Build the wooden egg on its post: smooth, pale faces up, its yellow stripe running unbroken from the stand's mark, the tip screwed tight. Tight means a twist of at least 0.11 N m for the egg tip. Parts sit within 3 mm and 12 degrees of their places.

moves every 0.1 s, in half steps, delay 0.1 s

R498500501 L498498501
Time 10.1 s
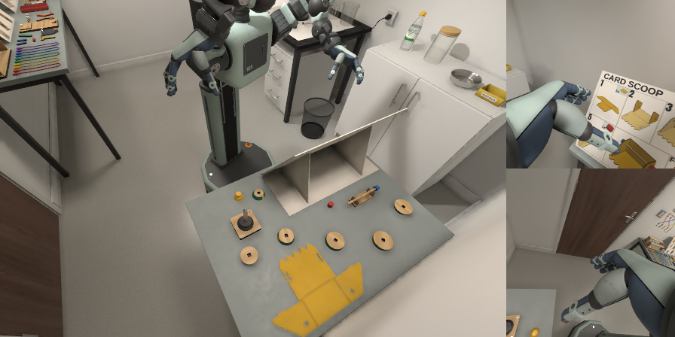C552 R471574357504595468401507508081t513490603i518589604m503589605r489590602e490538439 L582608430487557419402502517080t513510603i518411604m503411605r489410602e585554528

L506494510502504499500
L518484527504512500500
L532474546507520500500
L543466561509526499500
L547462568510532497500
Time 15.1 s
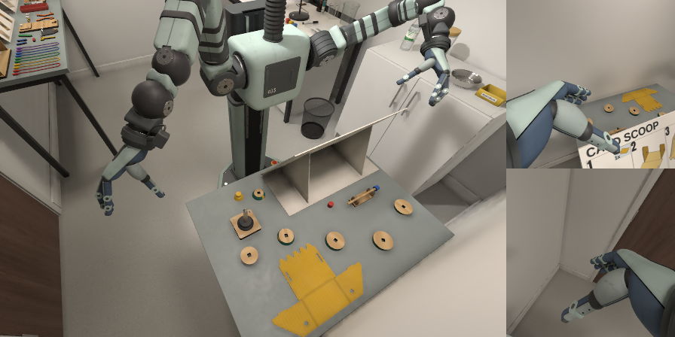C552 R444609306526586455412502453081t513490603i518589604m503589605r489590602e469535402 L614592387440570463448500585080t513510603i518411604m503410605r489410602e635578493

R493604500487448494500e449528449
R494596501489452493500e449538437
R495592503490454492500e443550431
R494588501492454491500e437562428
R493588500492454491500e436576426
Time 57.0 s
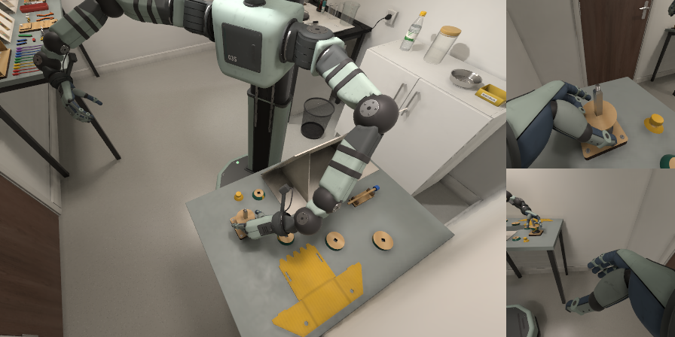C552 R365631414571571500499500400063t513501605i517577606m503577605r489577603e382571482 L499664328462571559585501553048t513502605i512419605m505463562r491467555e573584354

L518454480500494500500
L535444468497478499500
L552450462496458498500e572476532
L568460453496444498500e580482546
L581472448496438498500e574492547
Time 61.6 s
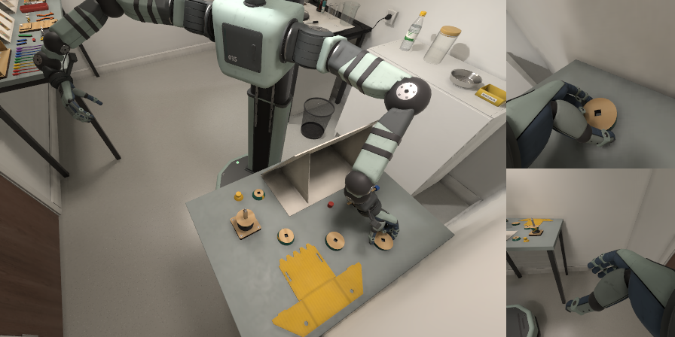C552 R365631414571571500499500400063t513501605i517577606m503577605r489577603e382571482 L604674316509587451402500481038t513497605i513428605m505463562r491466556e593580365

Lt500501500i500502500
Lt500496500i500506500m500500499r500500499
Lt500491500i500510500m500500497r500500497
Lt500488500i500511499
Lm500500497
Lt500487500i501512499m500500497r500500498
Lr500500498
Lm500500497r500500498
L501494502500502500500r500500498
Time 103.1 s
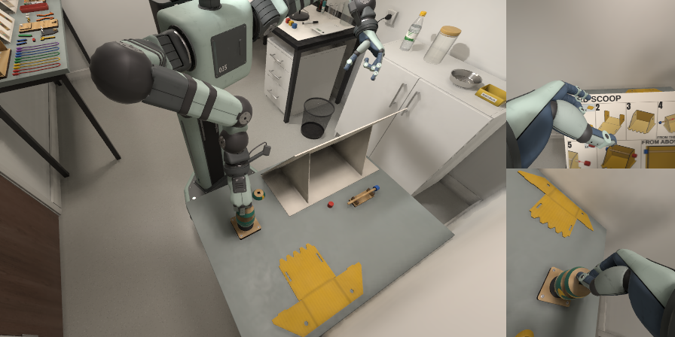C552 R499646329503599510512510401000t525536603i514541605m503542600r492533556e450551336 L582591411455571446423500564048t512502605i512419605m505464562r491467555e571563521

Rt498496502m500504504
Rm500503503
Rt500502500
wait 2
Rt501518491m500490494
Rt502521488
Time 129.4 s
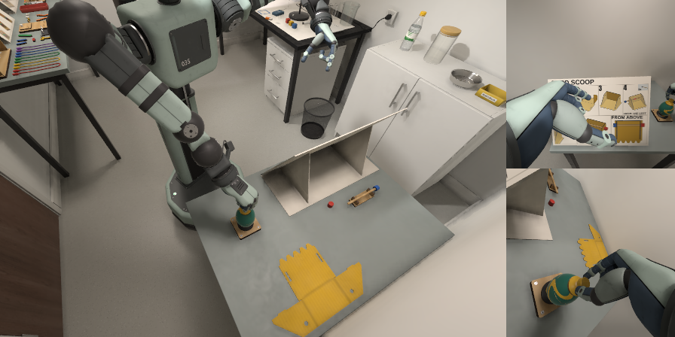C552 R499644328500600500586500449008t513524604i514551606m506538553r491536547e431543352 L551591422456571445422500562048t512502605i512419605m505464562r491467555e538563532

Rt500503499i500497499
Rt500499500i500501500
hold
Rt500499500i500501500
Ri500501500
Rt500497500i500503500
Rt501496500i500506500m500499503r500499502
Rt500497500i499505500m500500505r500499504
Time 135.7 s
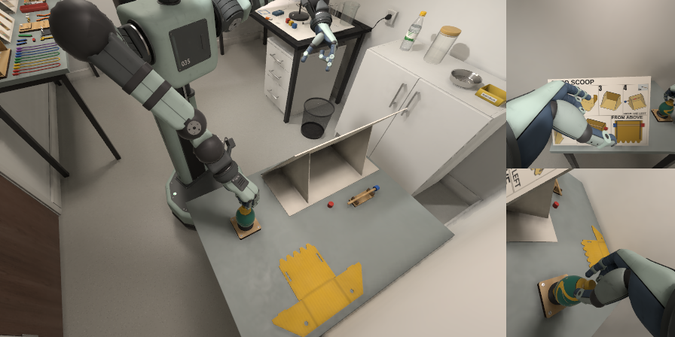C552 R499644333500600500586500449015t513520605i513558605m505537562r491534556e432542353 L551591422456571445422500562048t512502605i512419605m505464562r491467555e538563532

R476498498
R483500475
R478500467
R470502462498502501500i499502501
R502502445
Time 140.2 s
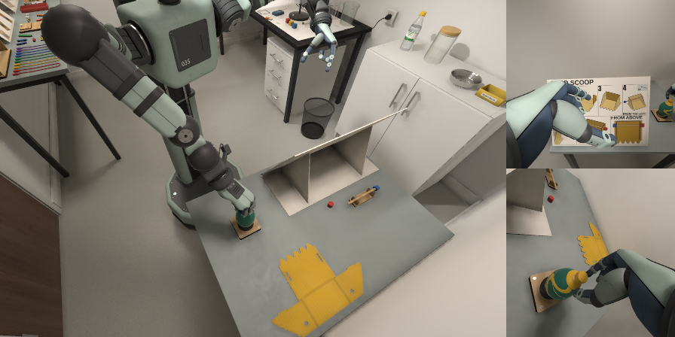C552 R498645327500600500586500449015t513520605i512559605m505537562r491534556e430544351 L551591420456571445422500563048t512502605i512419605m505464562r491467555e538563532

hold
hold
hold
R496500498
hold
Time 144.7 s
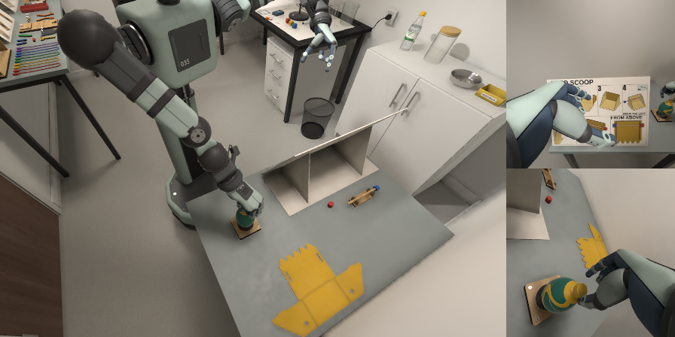C552 R503645328499600500586500449023t504513604i512559605m505537562r491534556e434545352 L551591421456571445422500563048t512502605i512419605m505464562r491467555e538563532

R446496534t513509500
R459500497t503503500
R474500471t499501500
R468502465i499500500e470510485
R474502460i498500500
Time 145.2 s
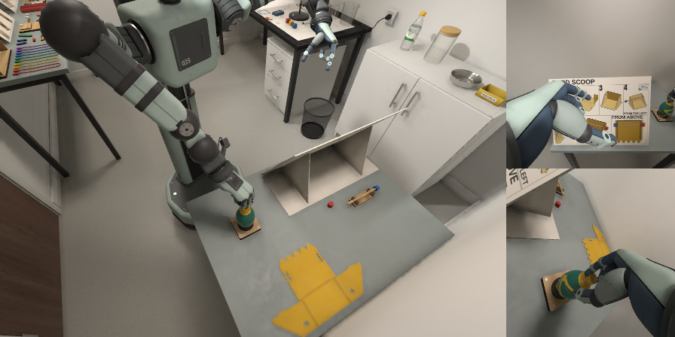C552 R496645332501600501587500451015t514521604i516560606m505537562r491534556e427543351 L552592423456571445422500562048t512502605i512419605m505464562r491467555e538563533

R498502453
R513504462i495493499
R523500503i498494499
R518498522i499498500
hold
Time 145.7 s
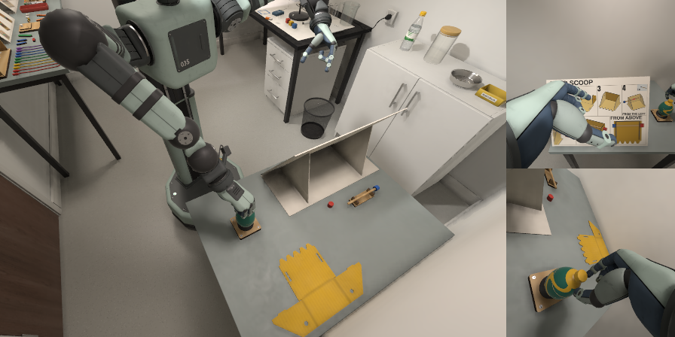C552 R498645327500600500586500449014t513521604i512558605m505537562r491534556e430545351 L551591421456571445422500563048t512502605i512419605m505464562r491467555e538563532

Ri500501500
hold
R496500498
hold
R499498503
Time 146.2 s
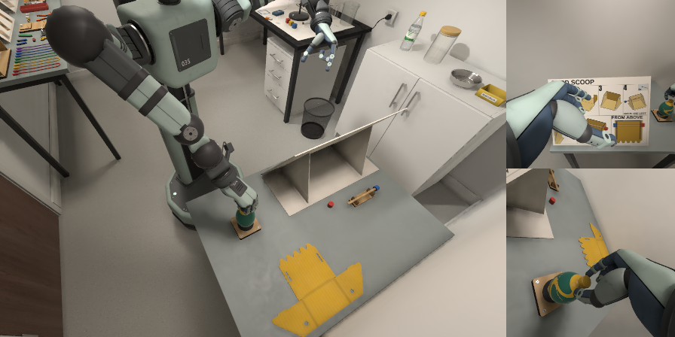C552 R499645328500600500586500449015t513521604i512559605m505537562r491534556e430545351 L551591422456571445422500562048t512502605i512419605m505464562r491467555e538563532

R502498515
R505498527
R491498531
R477498523
R476498498
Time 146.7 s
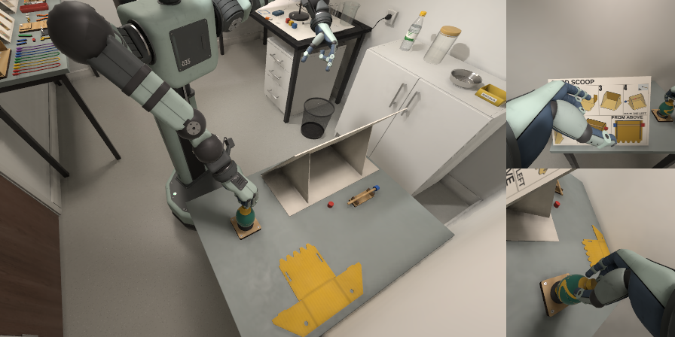C552 R498645334500600500586500449015t513521604i512559605m505537562r491534556e430543352 L551591422456571445422500562048t512502605i512419605m505464562r491467555e538563532

R483498475
R477500465
R468500458i499500500
R501500443
R538502434
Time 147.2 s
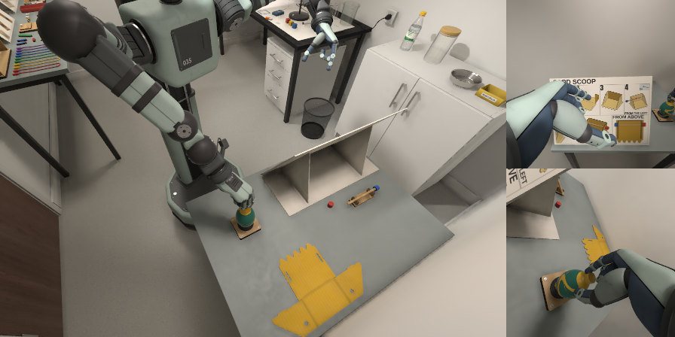C552 R496645327500600499586500450017t513521604i514563606m505537562r491534556e427544350 L552591423456571445422500562048t512502605i512419605m505464562r491467555e538563532

R545502478i498495499
R528500520i499499500
R525496539
R524494541
R489496548t510502501
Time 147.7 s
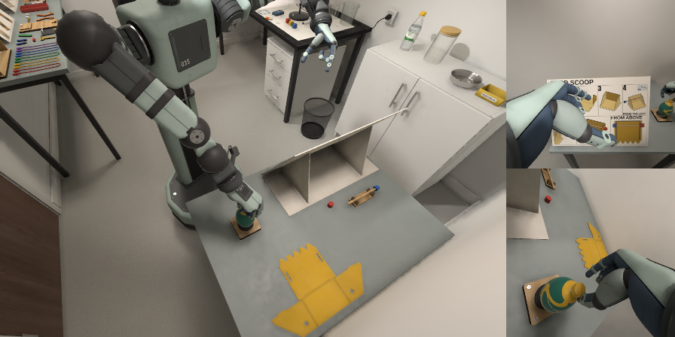C552 R503645327499600499586501448020t501515604i512559605m505537562r491534556e434546352 L551591421456571445422500563048t512502605i512419605m505464562r491467555e538563532

R452496552t514506501
R447498517
R469498483t501502500
R473500467t498500500e473510486
R469502460i499500500e472510484
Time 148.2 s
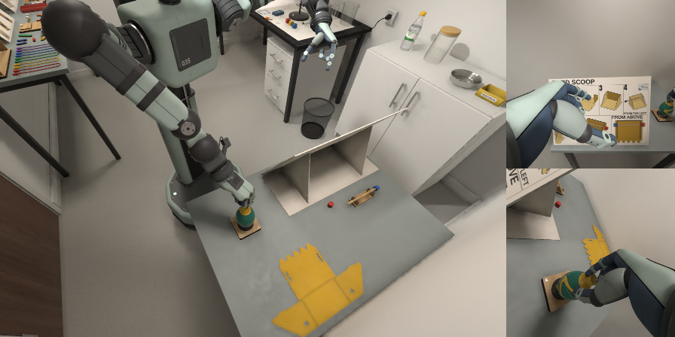C552 R497645332501600501587500450015t514521605i515559606m505537562r491534556e428543351 L552591423456571445422500562048t512502605i512419605m505464562r491467555e537563533

R501502443
R538502431
R539504468i497496499
R526500517i499499500
R522496538
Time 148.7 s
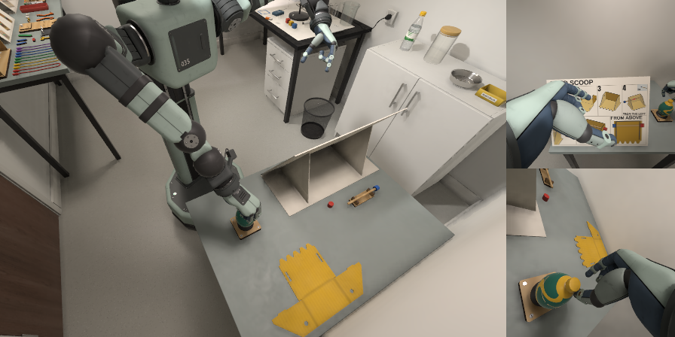C552 R501646323500600500586500448015t509520604i512559605m505537562r491534556e432546351 L551592420456571446422500563048t512502605i512419605m505464562r491467555e538563532

R525494543
R490494550t509501501
R451496555t514503501
R448496519t512505500i501500500
R469500483t502502500
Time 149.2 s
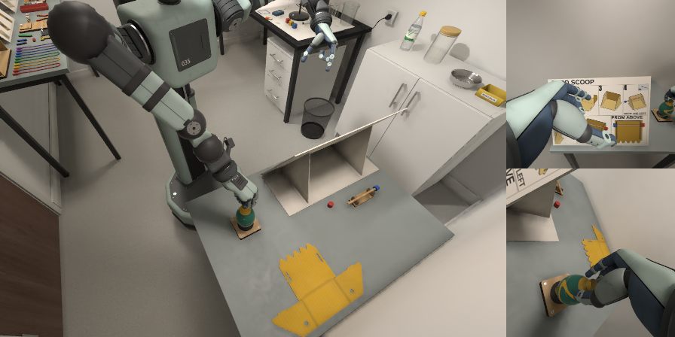C552 R497645333500600500586500449016t514520605i512559606m505537562r491534556e429543352 L551591422456571445422500562048t512502605i512419605m505464562r491467555e538563533

R475502466
R468502461t498500500
R485502458
R508502454i495498499
R515504466t499500500
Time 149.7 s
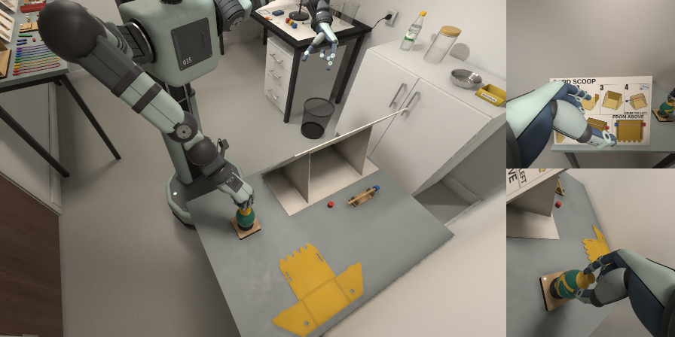C552 R497645327500600499586500450016t513520605i514561606m505537562r491534556e428545350 L552591423456571445422500562048t512502605i512419605m505464562r491467555e538563532

R517504506
R511496519
hold
R500496507i501500500
hold
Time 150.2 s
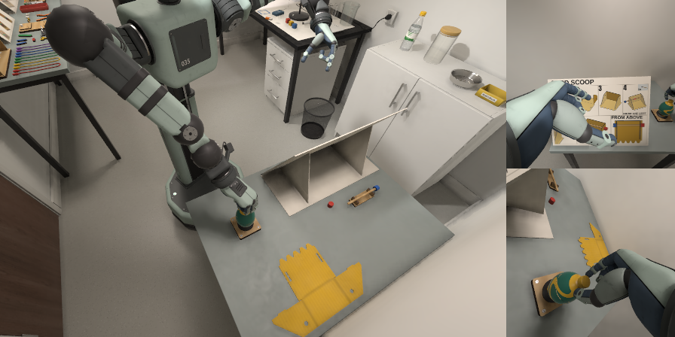C552 R499645328500600500586500449015t513520605i512558605m505537562r491534556e430544351 L551591422456571445422500562048t512502605i512419605m505464562r491467555e538563532

hold
hold
R497500499
R497500499
hold
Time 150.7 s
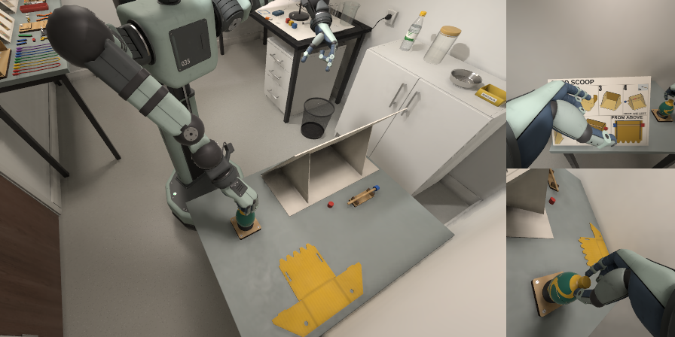C552 R499645328500600500586500449015t513520605i513558605m505537562r491534556e431545351 L551591422456571445422500562048t512502605i512419605m505464562r491467555e538563532

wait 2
R498498501t500502500
R499496503t500507499i500495499m500500499r500500499
Rt500501500i500499500m500499500r501500500
hold
Rm500500501
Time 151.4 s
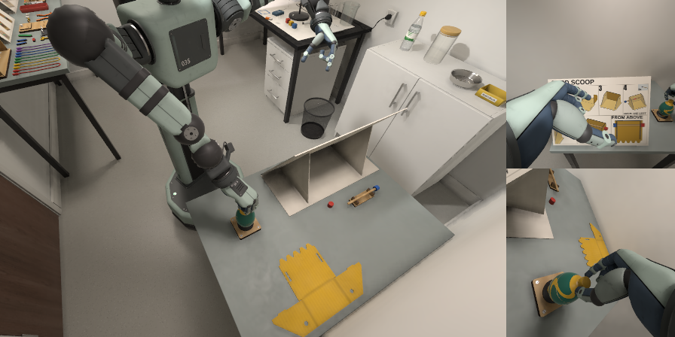C552 R499645328500600500586500449012t512522605i513557605m506536562r492534556e431544351 L551591422456571445422500562048t512502605i512419605m505464562r491467555e538563532

hold
Rr499500500
hold
R498498501
R498498504
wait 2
R498498501
hold
Rt500504500i499497500
Rt500506500i499496500
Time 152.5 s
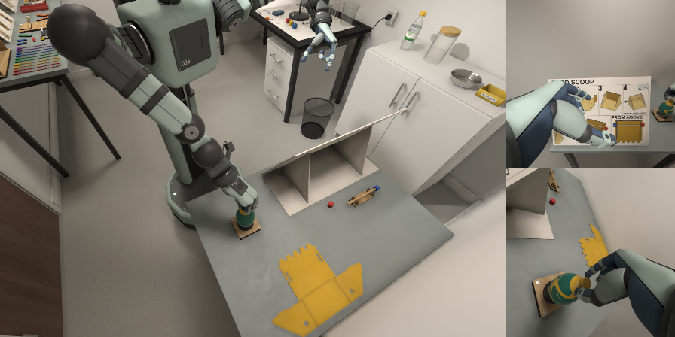C552 R499645329500600500586500449013t512522605i513557605m506537563r491534555e431544352 L551591422456571445422500562048t512502605i512419605m505464562r491467555e538563532

Ri500496500
Rt500501500i501495500
Rt500503499i500498500
Rt501515495i502487496m500500498r500500499
Rt503527489i504476489m500500497r500500497
Rt504534483i506470483
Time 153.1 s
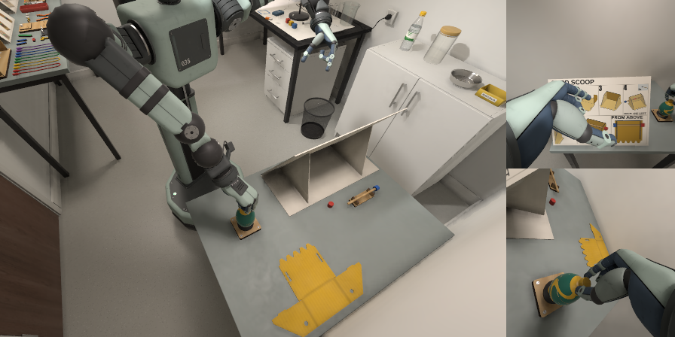C552 R499645329500600500586500449006t513526605i513553605m506537562r491534555e431544352 L551591422456571445422500562048t512502605i512419605m505464562r491467555e538563532

Rt504532484i505471484m500500497
Rt504532484m500500497r500500498
Rr500500498
Rm500500497r500500498
Rr500500498
R497498499500506500500
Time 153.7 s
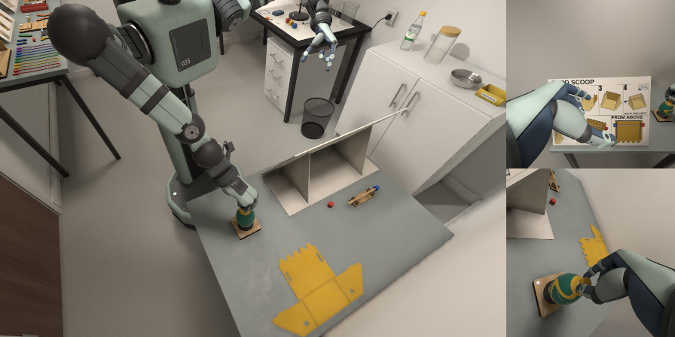C552 R499645329500600500586500449004t513527604i514551605m506537556r491534551e431544352 L551591422456571445422500562048t512502605i512419605m505464562r491467555e538563532

R498498497500518500500m500500498r500501498
R498500497499528498500
R498498497499532498500
R498498497500532500500m500501498r500501498
R497498495500532500500
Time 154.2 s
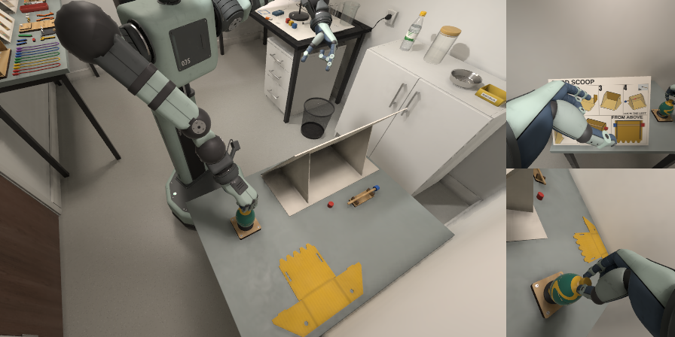C552 R499645329500600500574500433004t511527604i514551605m506537554r491535548e435544354 L551591422456571445422500562048t512502605i512419605m505464562r491467555e538563532

R497498495499532498500e521506508
R496498493499534498500t509532484r500501500
R496498493498526501500
R494498494498514501500
Rt512532484i504473486
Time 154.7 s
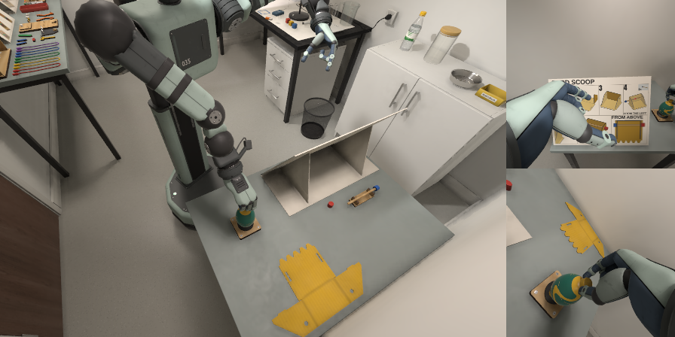C552 R500645329500600500556500417004t508527604i515551604m506538553r491536547e440544356 L552591422456571445422500562048t512502605i512419605m505464562r491467555e538563532

hold
hold
R496500500500500500500t512533483
hold
Rt505530484i505473485
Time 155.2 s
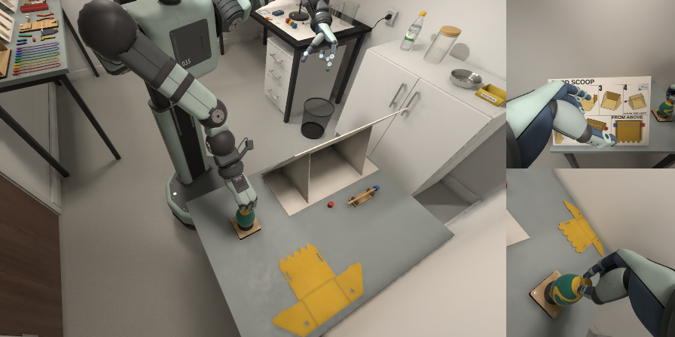C552 R501645329501600500556500417000t519541600i514546603m506538552r491536547e440544356 L552591422456571445422500562048t512502605i512419605m505464562r491467555e538563532

Rt497515491i505476486
R486500499
Rt498514492i505477487
Rt495503498i502487494m500500502r500499502
Rt493483505i499507501m500498505r500498505
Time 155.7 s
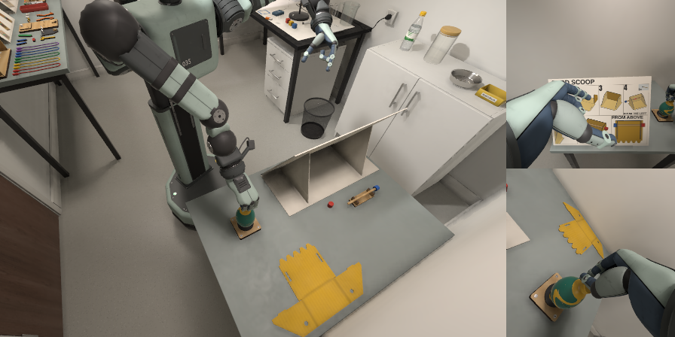C552 R501645329501600500556500417000t520543599i514545603m506538553r491536548e440544356 L552592422456571445422500562048t512502605i512419605m505464562r491467555e538563532

Rt493470505i499519502m500500506r500499506
Ri499521502m500499504
Rt494476502i500517501m500500502r500499504
Rt497490500i500506500m499500504
Rt499497500
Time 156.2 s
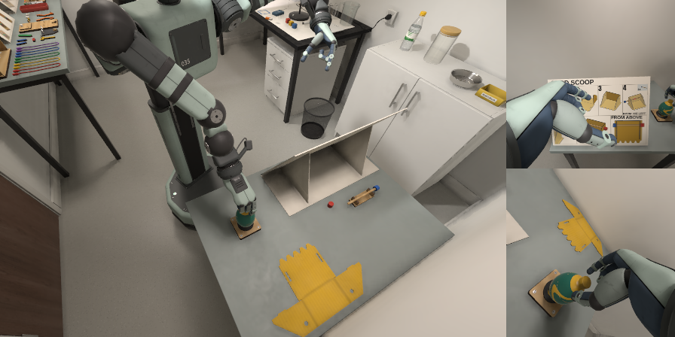C552 R499645328500600500555500417028t513512604i513567605m506536559r491534555e440544356 L551591422456571445422500563048t512502605i512419605m505464562r491467555e538563532

Rt500501500i500498500
hold
hold
hold
hold
hold
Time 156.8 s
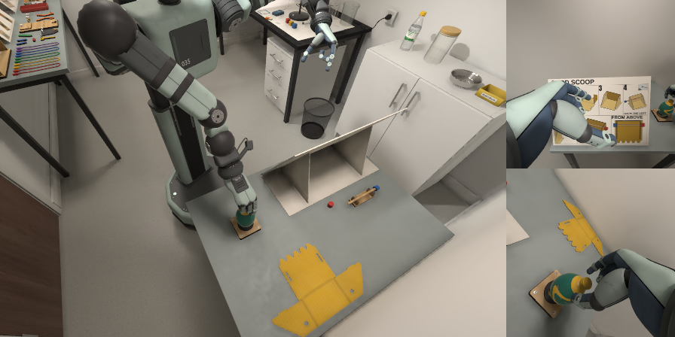C552 R500645329500600500555500417026t513513604i513566605m505537562r491533555e440544356 L551591422456571445422500562048t512502605i512419605m505464562r491467555e538563532

R496498498500490500500
R494498494500478500500
R494498494500472500500
R494498497500472500500
R495498499500472500500
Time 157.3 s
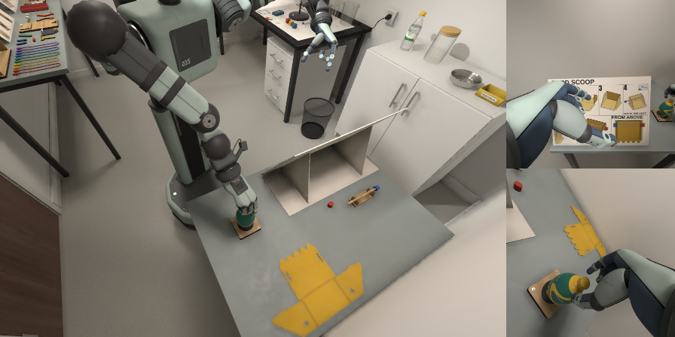C552 R499645328500600500569500428026t513513604i513566605m505537562r491533555e436544354 L551591422456571445422500562048t512502605i512419605m505464562r491467555e538563532

R495500499500474500500
R497500499500484500500
hold
hold
hold
R498498504t500503500i500497500
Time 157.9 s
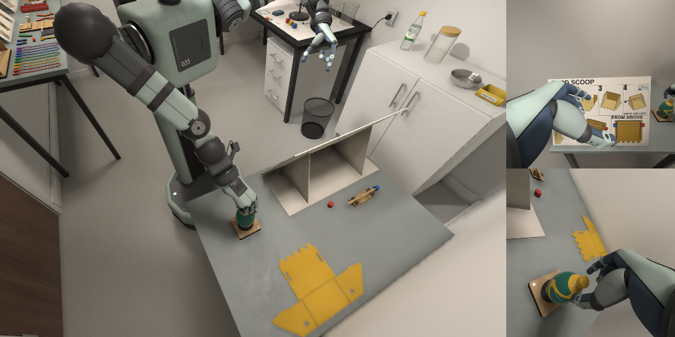C552 R499645327500600500577500437026t513513604i513566605m505537562r491533555e433544353 L551591422456571445422500562048t512502605i512419605m505464562r491467555e538563532

R499498505t500505500i500495500
hold
R499500503t500504500i500495500
R498500501t500504500i499495500
hold
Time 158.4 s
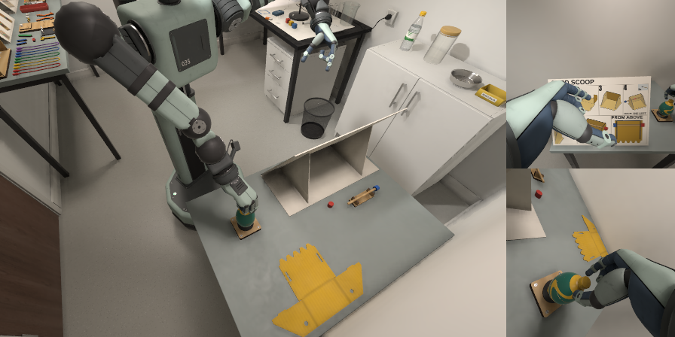C552 R499645328500600500577500437017t513518604i513559605m505537562r491533555e433544353 L551591422456571445422500562048t512502605i512419605m505464562r491467555e538563532

Rt500501500i500498500
Rt500509499i501491498m500500499r500500499
Rt500501500i500497500m500500501r500501500
Rt500503500i500496500
Rt500503500i500502500r500500501
Ri500502500
